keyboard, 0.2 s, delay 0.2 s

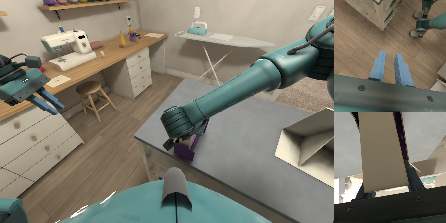R 94 366 319, 35 70 63, -87 -1 49, 45. L -372 292 310, 37 93 -1, -7 2 -100, 18. Base. Head 3 45. Camera 538, 0 70 71, 100 0 0

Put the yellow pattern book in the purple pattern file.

R> z17
